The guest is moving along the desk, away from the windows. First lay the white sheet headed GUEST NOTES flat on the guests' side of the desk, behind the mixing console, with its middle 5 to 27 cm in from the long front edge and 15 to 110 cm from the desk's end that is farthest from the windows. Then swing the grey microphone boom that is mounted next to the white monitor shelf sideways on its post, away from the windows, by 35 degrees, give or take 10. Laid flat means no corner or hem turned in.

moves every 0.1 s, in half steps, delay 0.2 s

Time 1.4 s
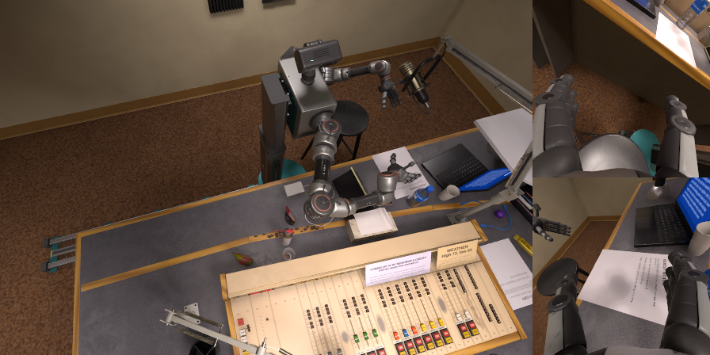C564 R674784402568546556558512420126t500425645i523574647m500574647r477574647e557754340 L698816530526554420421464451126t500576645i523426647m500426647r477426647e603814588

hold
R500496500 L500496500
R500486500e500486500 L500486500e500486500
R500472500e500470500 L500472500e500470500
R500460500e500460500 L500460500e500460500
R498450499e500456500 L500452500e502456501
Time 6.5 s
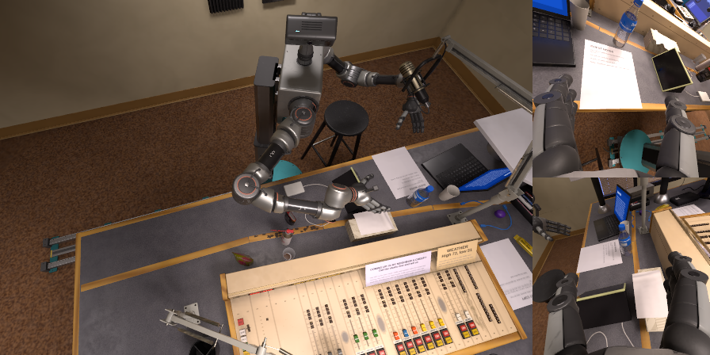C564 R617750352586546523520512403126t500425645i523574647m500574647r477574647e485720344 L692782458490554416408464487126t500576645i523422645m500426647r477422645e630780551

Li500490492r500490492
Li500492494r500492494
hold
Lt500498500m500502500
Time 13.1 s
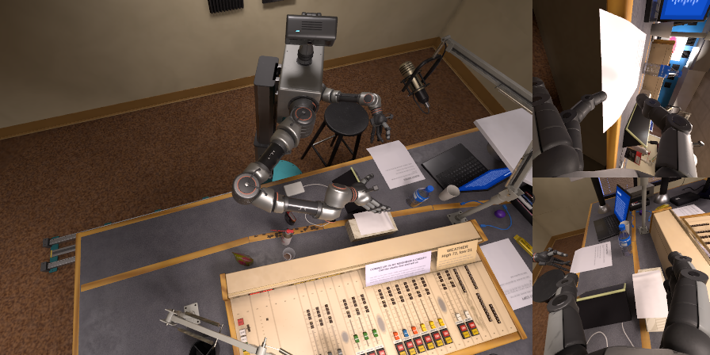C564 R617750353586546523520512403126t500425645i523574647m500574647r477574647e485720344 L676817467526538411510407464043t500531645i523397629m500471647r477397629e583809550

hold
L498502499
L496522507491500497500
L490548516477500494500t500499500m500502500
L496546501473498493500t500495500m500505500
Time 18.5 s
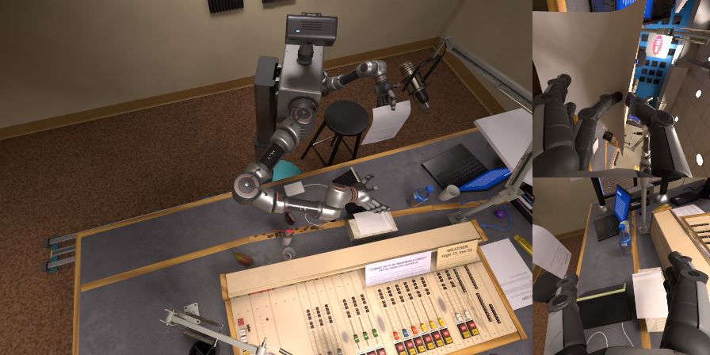C564 R618750353585546523520512403126t500425645i523574647m500574647r477574647e485720344 L667767479527531409509405470000t500511646i523423645m500495649r477422645e593805558

B488495499
B484493499
B480491499
B476489499
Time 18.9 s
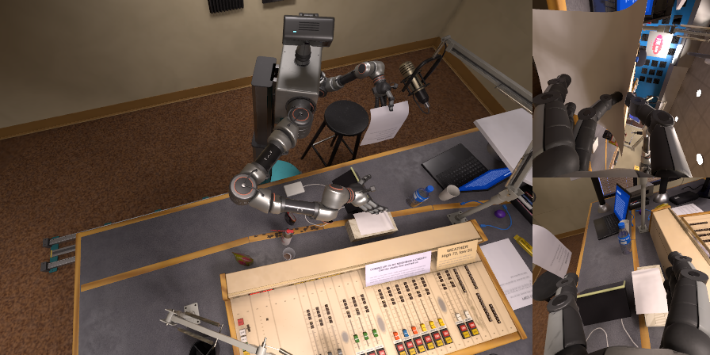C564 R614750351585546523520512403126t500425645i523574647m500574647r477574647e481720343 L663767478526531409509405470000t500511646i523423645m500495649r477422645e590805557

B473487498
B470486498
B466485498
B463483498
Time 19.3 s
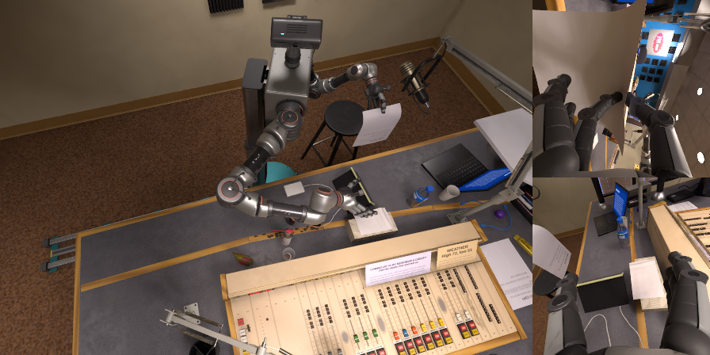C564 R601750347586546523519512403126t500425645i523574647m500574647r477574647e470720340 L652767474526531408509405470000t500511646i523423645m500495649r477422645e579805554

B460481498
B457480497
B454479497
B451477497
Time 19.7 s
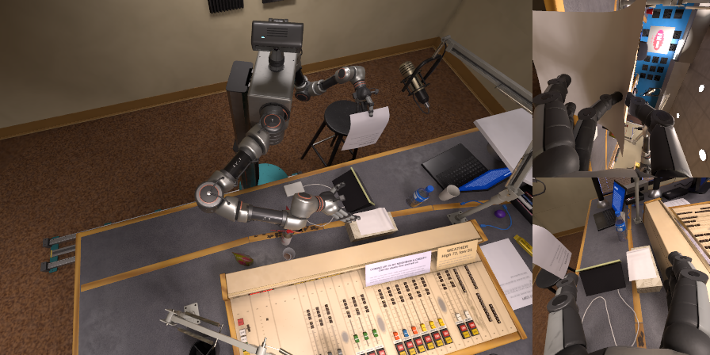C564 R583750342586546522519512403126t500425645i523574647m500574647r477574647e452720335 L634767468525531408509405470000t500511646i523423645m500495649r477422645e563805549

B449476497
B446475497
B444473497
B442472497
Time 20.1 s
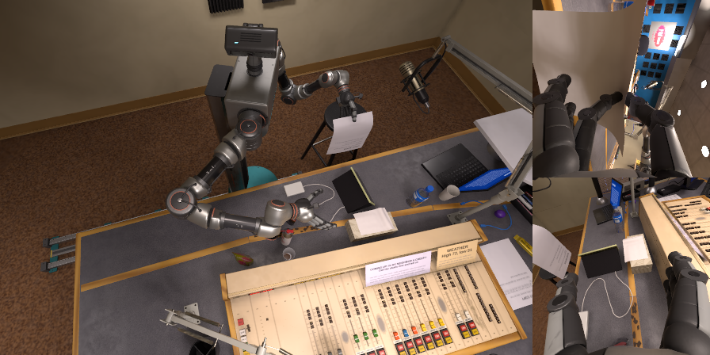C564 R558750334586546521518512402126t500425645i523574647m500574647r477574647e428720329 L611767460524531408508405470000t500511646i523423645m500495649r477422645e541805542

B440471497
B439470496
B437469496
B436469496
